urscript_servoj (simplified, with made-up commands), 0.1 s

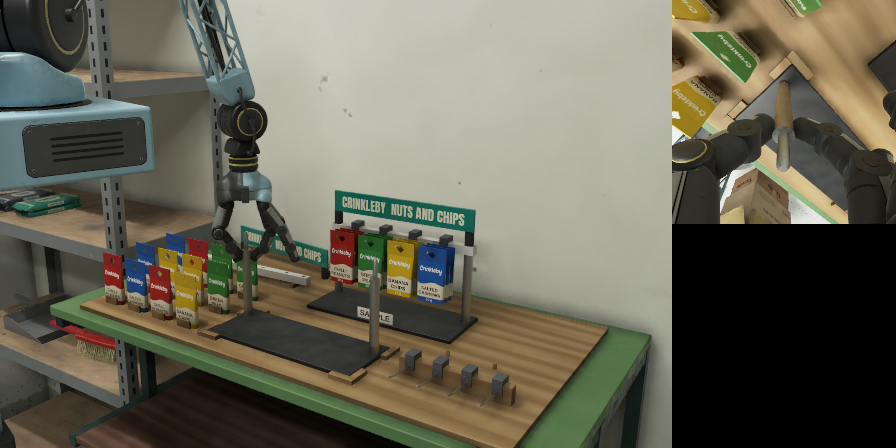R joints -44 57 -15 112 46 18 21, 553 305 164, 0 0 -100, 87 -49 0, 13, tips 0 -19 175, 30 95 176, 0 16 177, -30 99 175. Torso joints 871. Camera -186 -925 614, 60 75 -26, 78 -62 0
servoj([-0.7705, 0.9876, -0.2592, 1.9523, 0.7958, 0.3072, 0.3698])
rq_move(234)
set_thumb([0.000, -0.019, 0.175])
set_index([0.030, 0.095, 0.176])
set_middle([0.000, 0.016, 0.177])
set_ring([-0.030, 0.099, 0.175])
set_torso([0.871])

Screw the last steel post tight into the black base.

servoj([-0.8183, 1.0007, -0.3153, 1.9484, 0.9049, 0.3419, 0.5868])
rq_move(255)
set_thumb([0.000, -0.003, 0.168])
set_middle([0.000, -0.008, 0.166])
